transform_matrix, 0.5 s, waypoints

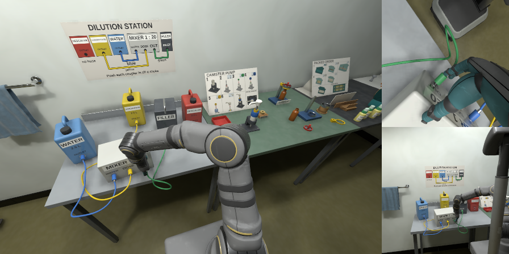R 474 228 101, 78 11 -62, -61 -8 -79, 78, tips 13 -6 104, 18 82 106, 4 85 105. Base. Camera 21 136 657, 73 -21 -65, -27 -96 0
matrix: 0.138 -0.610 0.780 0.474 -0.990 -0.085 0.109 0.228 0.000 -0.788 -0.616 0.101; gripper: 0.078; thumb: 0.013 -0.006 0.104; index: 0.018 0.082 0.106; middle: 0.004 0.085 0.105
base: 0.000 0.000 0.000

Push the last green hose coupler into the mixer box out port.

matrix: 0.138 -0.729 0.670 0.488 -0.990 -0.101 0.095 0.230 -0.002 -0.677 -0.736 0.104; gripper: 0.070; thumb: 0.012 0.001 0.106; index: 0.018 0.086 0.105
